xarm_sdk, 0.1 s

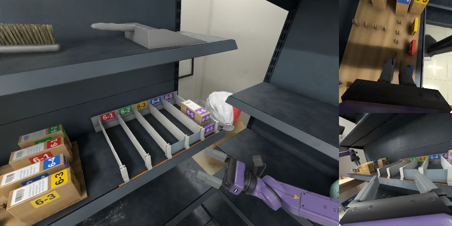R 472 -118 967, 40 90 15, 91 -41 1, 94. L 250 654 996, 27 -44 -85, -85 -53 0, 22. Base. Head 0 34. Camera 138 1 1398, 82 0 -57, 0 -100 0
right.set_servo_cartesian([472.2, -118.5, 967.4, 2.1, -81.3, -116.3])
right.set_gripper_position(846)
left.set_servo_cartesian([249.8, 654.3, 996.4, 179.9, -31.3, -58.0])
left.set_gripper_position(199)
base.move(0.0, 0.0, 0.0)
head.move(0.0, 34.5)

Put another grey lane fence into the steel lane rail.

right.set_servo_cartesian([472.4, -118.7, 967.1, 1.9, -81.3, -116.1])
right.set_gripper_position(850)
left.set_servo_cartesian([243.2, 667.4, 991.2, 180.4, -30.0, -57.7])
